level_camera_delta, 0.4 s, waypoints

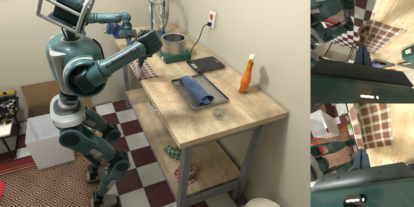R -96 659 1243, -17 95 26, 94 8 33, 2. L -177 649 1452, 12 83 -54, 94 9 34, 2. Base. Camera 1647, -1 61 79, 100 1 0

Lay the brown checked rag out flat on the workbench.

R571539526488499516502 L579547529508501518502
